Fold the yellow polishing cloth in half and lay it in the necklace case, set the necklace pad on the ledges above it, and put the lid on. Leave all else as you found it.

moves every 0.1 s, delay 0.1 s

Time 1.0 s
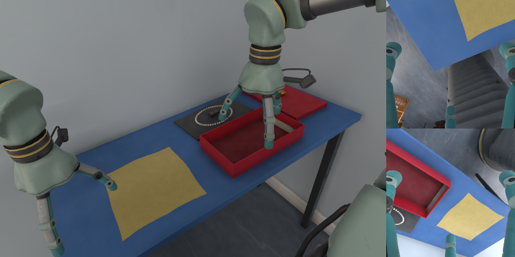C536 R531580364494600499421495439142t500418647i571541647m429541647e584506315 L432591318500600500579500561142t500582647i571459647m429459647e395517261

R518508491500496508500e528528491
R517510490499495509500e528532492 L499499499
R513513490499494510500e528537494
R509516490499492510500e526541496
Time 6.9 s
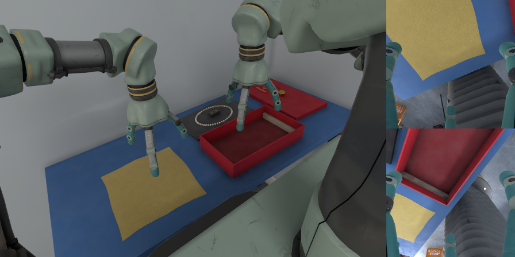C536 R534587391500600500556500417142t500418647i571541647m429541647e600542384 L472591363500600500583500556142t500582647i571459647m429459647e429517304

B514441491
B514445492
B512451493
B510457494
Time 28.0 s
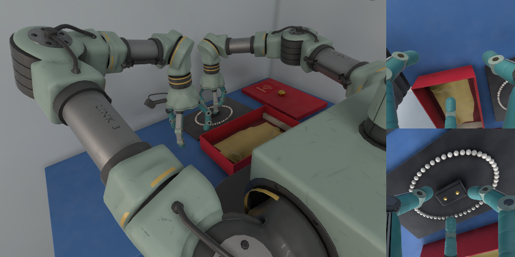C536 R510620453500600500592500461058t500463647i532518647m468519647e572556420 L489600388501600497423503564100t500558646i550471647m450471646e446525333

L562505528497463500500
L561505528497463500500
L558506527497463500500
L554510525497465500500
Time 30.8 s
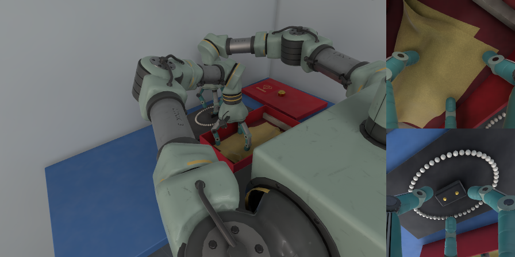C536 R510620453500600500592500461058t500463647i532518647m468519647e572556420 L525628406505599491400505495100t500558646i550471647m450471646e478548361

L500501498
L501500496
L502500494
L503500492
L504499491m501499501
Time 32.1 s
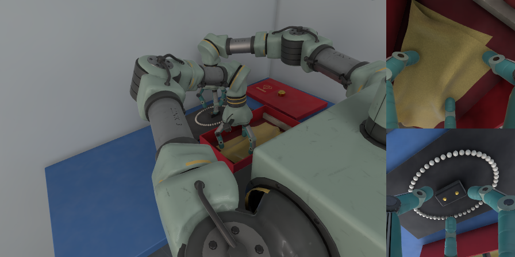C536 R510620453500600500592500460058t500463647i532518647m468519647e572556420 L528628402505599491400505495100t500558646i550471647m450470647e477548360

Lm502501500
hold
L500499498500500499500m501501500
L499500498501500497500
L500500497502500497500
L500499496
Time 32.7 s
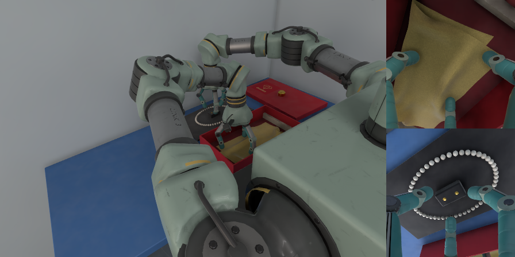C536 R510620453500600500592500460058t500463647i532518647m468519647e572556420 L528628402507599492400506495100t500558646i550471647m451471647e476548360

L502500495m499500500
L502500495
L502499495t500499501
L502499494
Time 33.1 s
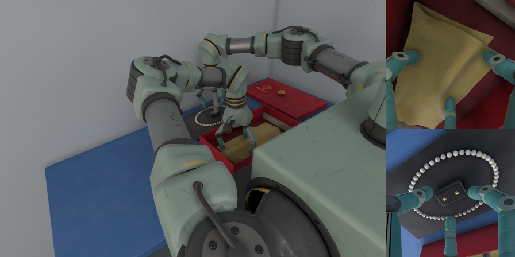C536 R510620453500600500592500461058t500463647i532518647m468519647e572556420 L528628401507599493400507495100t500559646i550471647m450471647e475548360

L502499495
hold
Lt500498500
hold
hold
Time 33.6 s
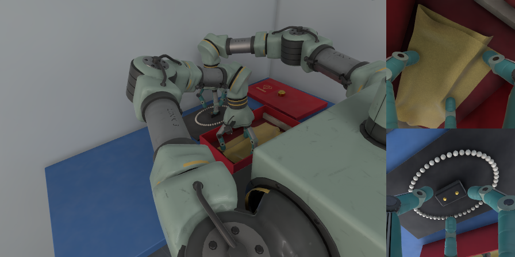C536 R510620453500600500592500461058t500463647i532518647m468519647e572556420 L529628400507599493400507495100t500558647i550471647m450471647e475547359

L500489498
L500477498
L500461499
L499451498t500501500
L492444496500501500500
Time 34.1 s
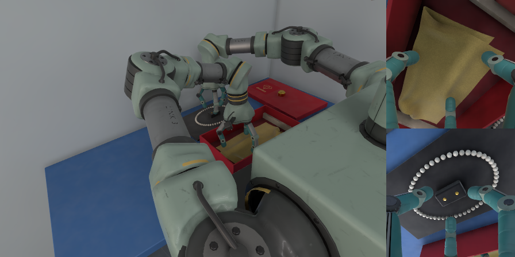C536 R510620453500600500592500461058t500463647i532518647m468519647e572556420 L529622400508599493400507495099t500557647i550471647m450471647e475544359

L483443493501505500500
L472455489501514500500
L463470486502523500500
L454484483502529500500
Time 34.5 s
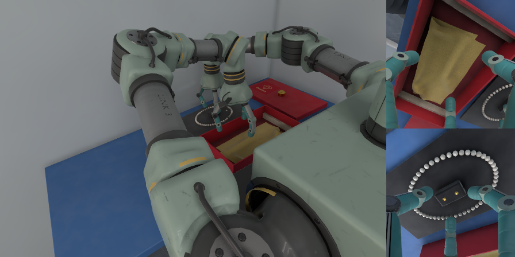C536 R510620453500600500592500460058t500463647i532518647m468519647e572556420 L525605399507600493400507501100t500558647i550471647m450471647e471532354

L447491482503532501500
L443494480503532501500
L441494479503533501500
L441494479503533501500
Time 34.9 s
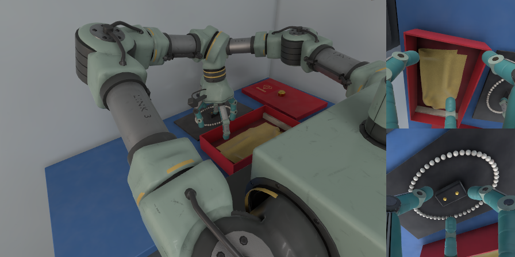C536 R510620453500600500592500461058t500463647i532518647m468519647e572556420 L509601393505600494406506534100t500558647i550471647m450471647e459528346

L441495479503533501500
L443495480503532501500
L447495481503530501500
L454496483503526501500
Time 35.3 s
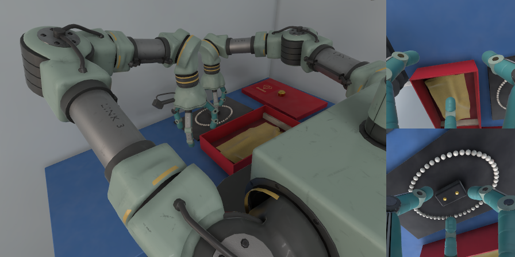C536 R510620453500600500592500461058t500463647i532518647m468519647e573556420 L490600386502600497425504566100t500558647i550471647m450471647e446526334

L463496486502521501500
L477497491501513501500
L489498495
hold
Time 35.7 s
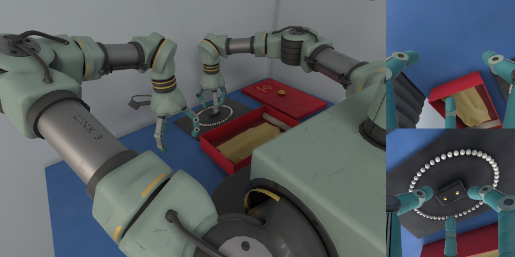C536 R510620453500600500592500460058t500463647i532518647m468519647e573556420 L477599381501600499444501583100t500558647i550471647m450471647e438525324

L500499499500501500500
hold
hold
hold
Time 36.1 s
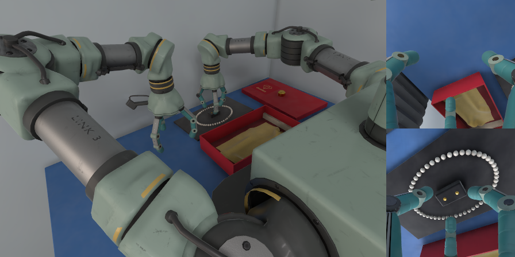C536 R510620453500600500592500460058t500463647i532518647m468519647e572556420 L476599381501600499446501584100t500558647i550471647m450471647e438525324

R501507499
R502515500
R502521501
R502519500
R501513499
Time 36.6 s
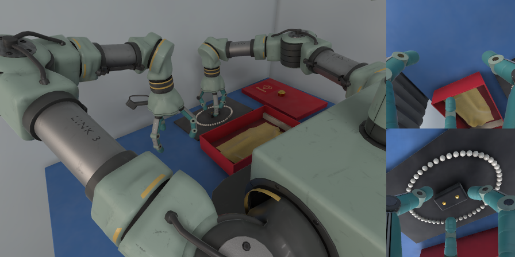C536 R510624453500600500592500461058t500463647i532518647m468519647e572558420 L476599381501600499446501584100t500558647i550471647m450471647e438525324

hold
hold
hold
hold
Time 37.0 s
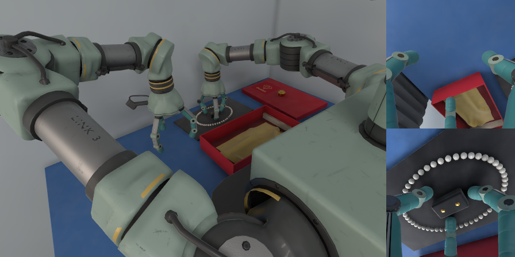C536 R510628453500600500592500460058t500463647i532518647m468519647e572560420 L476599381501600499446501584100t500558647i550471647m450471647e438525324

Rt500505500i495497500m504497500
hold
Rt500505500i495497500m505497500
Rt500505500i495497500m505497500
Rt500505500i495497500m505497500
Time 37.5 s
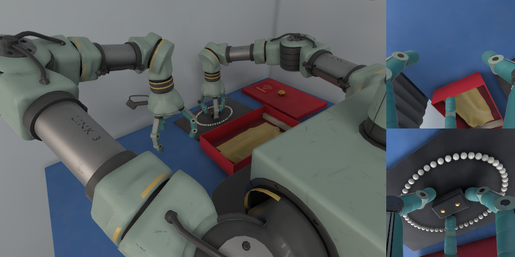C536 R510628453500600500592500460048t500468646i528516647m472516647e572560420 L476599381501600499446501584100t500558647i550471647m450471647e438525324

Rt500505500i499500500m505497500
Rt500505500m505497500
Rt500505500m505497500
Rt500505500m505497500
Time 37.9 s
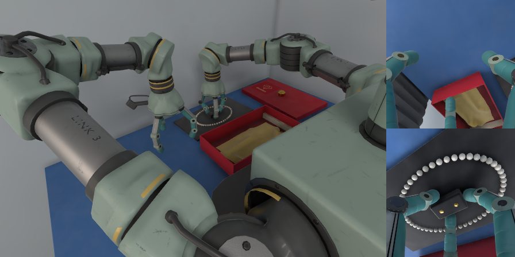C536 R510628454500600500592500460039t500474646i526515647m478513647e572560420 L476599381501600499446501584100t500558647i550471647m450471647e438525324

Rt500505500m501500499
Rt500504498i493496497m507496497
Rt500512494i482489492m517490491
Rt500514493i479488490m520487489
Ri481489492
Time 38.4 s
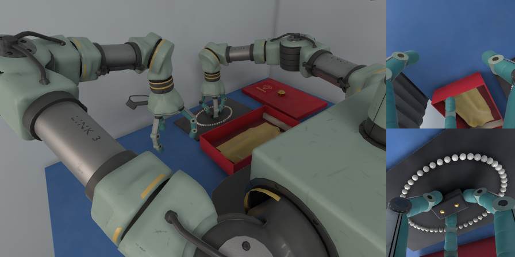C536 R510628453500600500592500460033t500478646i524514646m480512646e572560420 L476599381501600499446501584100t500558647i550471647m450471647e438525324

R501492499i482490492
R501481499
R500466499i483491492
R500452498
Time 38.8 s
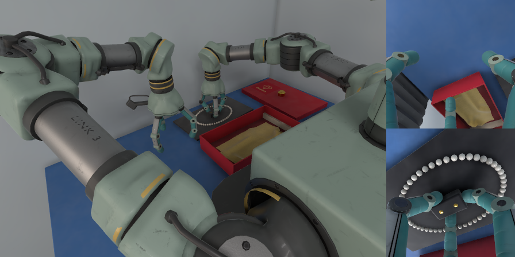C536 R510626454500600500592500461031t500478646i523513646m481511646e572559420 L476599381501600499446501584100t500558647i550471647m450471647e438525324

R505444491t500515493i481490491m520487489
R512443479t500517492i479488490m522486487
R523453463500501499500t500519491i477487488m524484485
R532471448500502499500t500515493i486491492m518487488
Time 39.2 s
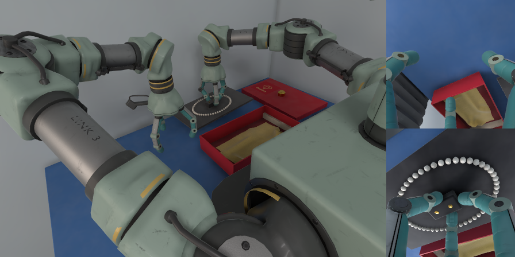C536 R511610452500600500592501461012t500484643i511507641m490508643e575549420 L476599381501600499446501584100t500558647i550471647m450471647e438525324

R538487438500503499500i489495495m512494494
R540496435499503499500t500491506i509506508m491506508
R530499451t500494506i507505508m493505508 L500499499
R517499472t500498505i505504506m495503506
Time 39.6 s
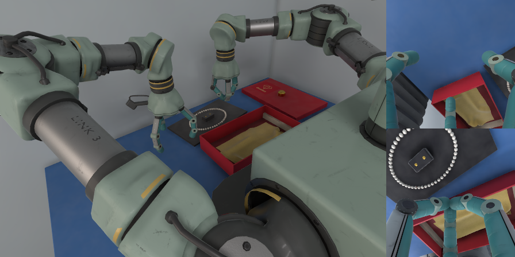C536 R522603434500600501591500458000t500490642i508503641m495502641e592544421 L476599381501600499446501584100t500558647i550471647m450471647e438525324

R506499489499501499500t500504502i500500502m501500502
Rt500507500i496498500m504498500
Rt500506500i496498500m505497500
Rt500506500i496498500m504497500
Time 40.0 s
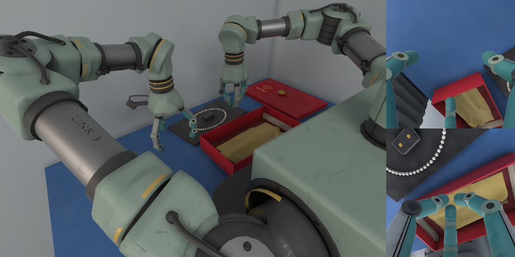C536 R527603428501600500590499457007t500490647i512507646m491505647e597544422 L476599381501600499446501584100t500558647i550471647m450471647e438525324

R498499501500499500500t500492500i503502500m494504500
R488499510500498500500t500485499i512507500m486508499
R476500520500496501500t500477499i519511500m479512499
R465501530500494501500t500477500i519511500m479512500
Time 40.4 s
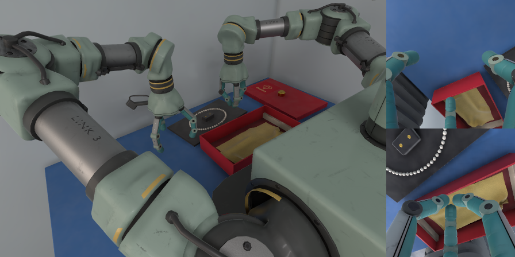C536 R526603429501600500591499458012t500486647i513507646m489507647e595544422 L476599381501600499446501584100t500558647i550471647m450471647e437525324

R459503536500493501500
R456508539501491501500
R459516536501491501500i503502500
R468528528
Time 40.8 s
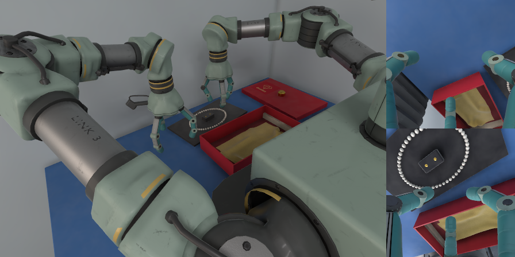C536 R513604439501600499593499464056t500463647i531517646m469518647e581544420 L476599381501600499446501584100t500558647i550471647m450471647e438525324

R479537519
R489538510
R495531504
R499519501
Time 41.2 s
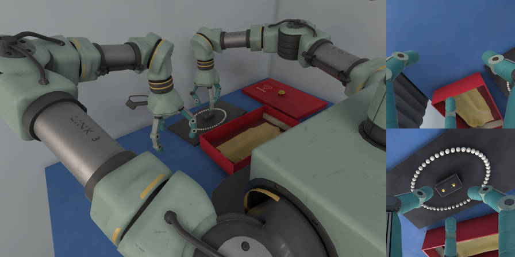C536 R504616447500600499595500470058t500463647i532518646m468519647e568553418 L476599381501600499446501584100t500558647i550471647m450471647e438525324

hold
hold
hold
hold
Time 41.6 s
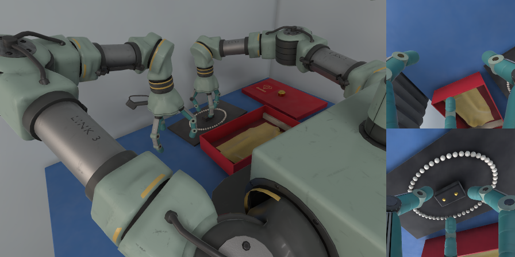C536 R503620448500600500595500470058t500463647i532518646m468519647e568555418 L476599381501600499446501584100t500558647i550471647m450471647e437525324

R501508498
R502516498
R502521498
R501519499
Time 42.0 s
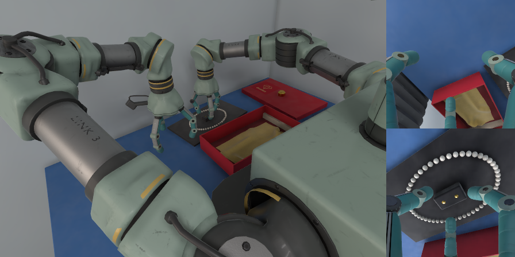C536 R504623447500600500595500470058t500463647i532518646m468519647e568556419 L476599381501600499446501584100t500558647i550471647m450471647e437525324

R501512499
hold
hold
hold
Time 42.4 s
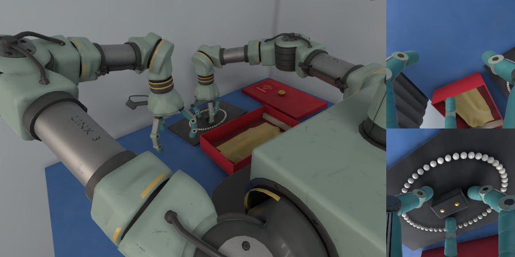C536 R504628447500600500595500470058t500463647i532518646m468519647e568559419 L476599381501600499446501584100t500558647i550471647m450471647e437525324

Rt500505500i497498500m504498500
Rt500506500i496498500m504497500
Rt500506500i496498500m504497500
Rt500506500i496498500m504497500
Rt500506500i496498500m504498500
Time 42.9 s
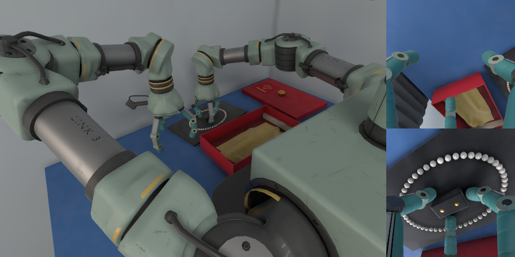C536 R504628447500600500595500470049t500468647i529517646m471516647e568559419 L476599381501600499446501584100t500558647i550471647m450471647e437525324

Rt500506500i496498500m505498500
Rt500506500i496498500m505498500
Rt500506500i501500500m504497500
Rt500500499i501500500m504497500
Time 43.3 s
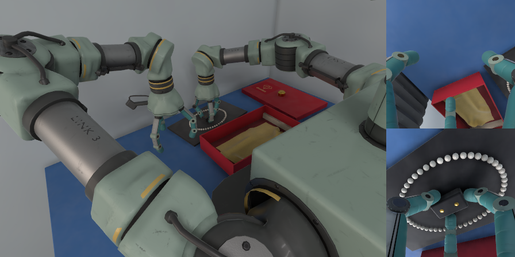C536 R504628447500600500595500470039t500475647i526515647m476514647e568559419 L476599381501600499446501584100t500558647i550471647m450471647e437525324

Rm504497500
Rt500499499m505497500
Rt500508498i492495497m507496497
Rt500514496i484491494m514492493
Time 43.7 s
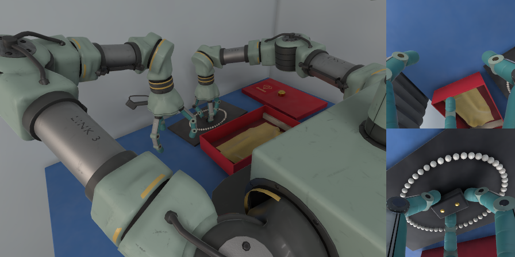C536 R504628447500600500595500470037t500475646i527515647m480512647e568559419 L476599381501600499446501584100t500558647i550471647m450471647e437525324

Rt500518493i479488491m519489489
R500497499i481489491
R500488498
R501475498
R501459499i482489492m517489490
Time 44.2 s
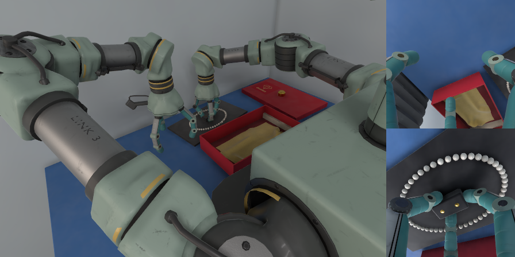C536 R504627447500600500595500470032t500478646i524515646m481512646e568559419 L476599381501600499446501584100t500558647i550471647m450471647e437525324

R503448497
R510443488500501500500t500517492i480488490m520487488
R520446475500503500500t500520490i477486488m522486486
R533461461500505500500t500522489i475485486m524485484
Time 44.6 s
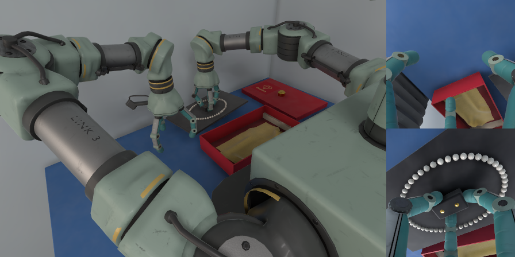C536 R504613447500600500595500469032t500478646i524514646m481511646e570550418 L476599381501600499446501584100t500558647i550471647m450471647e437525324

R543478449500506500500
R549491443499506499500e557499506
R551497440498507498500
R551498440497507496500
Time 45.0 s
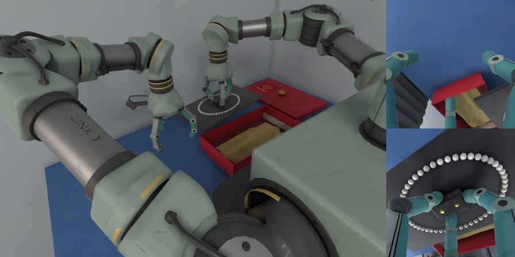C536 R517603433500600501593501464031t500478646i524514646m482512646e587543421 L476599381501600499446501584100t500558647i550471647m450471647e437525324

R549500442497507495500
R544502447497506495500
R537507455497505495500
R526513468
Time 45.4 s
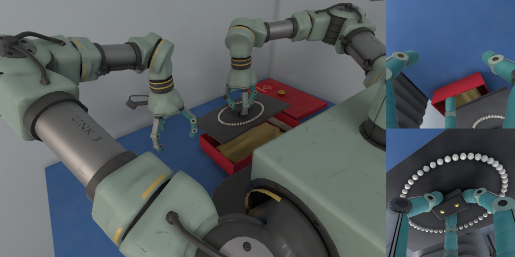C536 R533603415504600499590496457031t500478646i524514646m482512646e601544421 L476599381501600499446501584100t500558647i550471647m450471647e438525324

R516517480
R507514490499501499500
Ri475486487m523484485
hold
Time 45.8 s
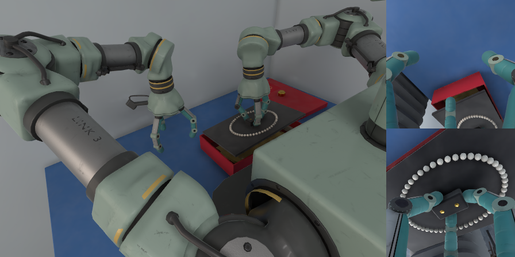C536 R540608407506600497589493455031t500478646i524514646m482512646e606547422 L476599381501600499446501584100t500558647i550471647m450471647e438525324

hold
hold
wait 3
R499498499
hold
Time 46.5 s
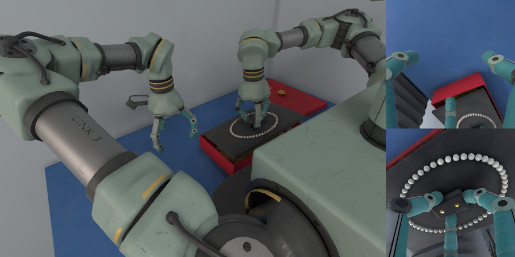C536 R540609407507600496589492454031t500478646i524514646m481511646e606548422 L476599381501600499446501584100t500558647i550471647m450471647e438525324

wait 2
R500499499
hold
R501501498501499501500
R501503498
R501504498
R499505499500500500500
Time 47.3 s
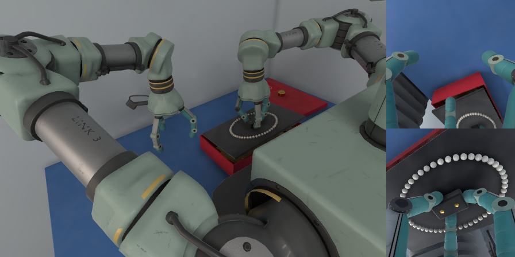C536 R540610407506600497589493455031t500478646i524514646m481511646e606548422 L476599381501600499446501584100t500558647i550471647m450471647e438525324

R497505500
R495503500
R494501500
R495500500501500501500
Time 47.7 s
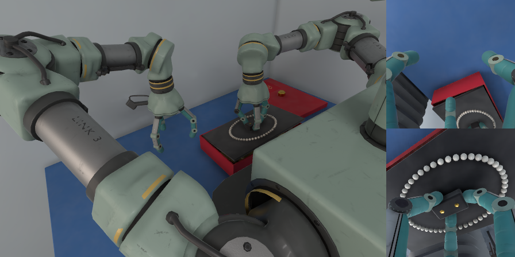C536 R540612407506600497589493455031t500478646i524514646m481511646e605550422 L476599381501600499446501584100t500558647i550471647m450471647e438525324

R497502499501500503500
R499504498502500504500
R501505498503500505500
R502505498503500504500
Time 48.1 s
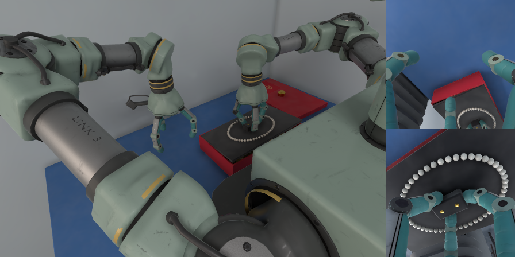C536 R539613407504600498589496455031t500479646i524515646m481511646e605551422 L476599381501600499446501584100t500558647i550471647m450471647e438525324

R502505498502500503500
R503505498501500502500
R503506498t499522488i475487487
R503506498
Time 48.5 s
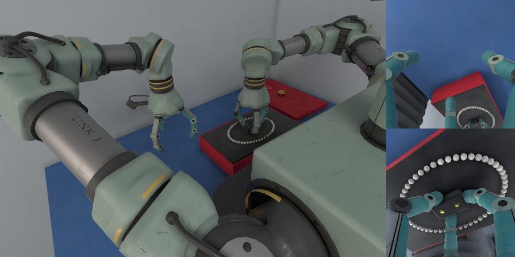C536 R539615407500600500589500455031t500478646i524515646m481511646e608553422 L476599381501600499446501584100t500558647i550471647m450471647e438525324

R502506498
R501505498
R501505498
R501506498
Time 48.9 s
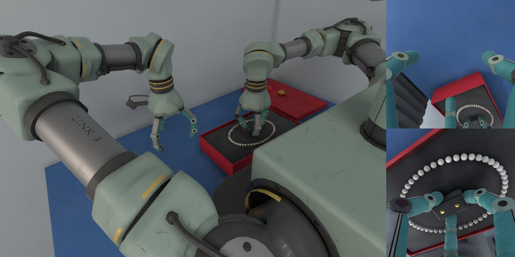C536 R540617407499600500589501455031t500479646i523515646m481512646e608554422 L476599381501600499446501584100t500558647i550471647m450471647e438525324

R501506498
R501506498
R501506499
R501505499
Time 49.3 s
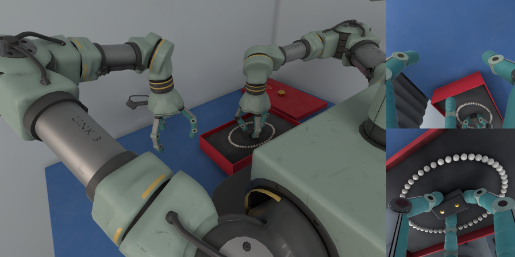C536 R540620407499600500589501455031t500479646i523515646m481512646e608556422 L476599381501600499446501584100t500558647i550471647m450471647e438525324

R501504499
hold
hold
hold
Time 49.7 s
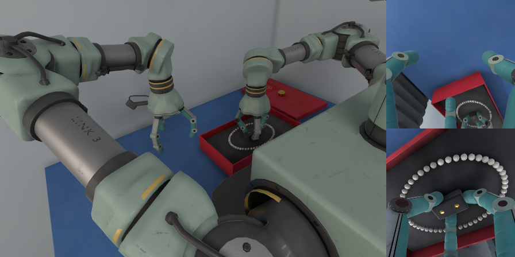C536 R540621407499600500589501455031t500479646i523515646m481511646e608557423 L476599381501600499446501584100t500558647i550471647m450471647e438525324

hold
Rt499516493i482490493m517488491
Rt500505498i495497498m505496498
Rt500499500i501500500m499500500
Rt500498500i502501500m498501500
Rt500497500i502502500m498502500
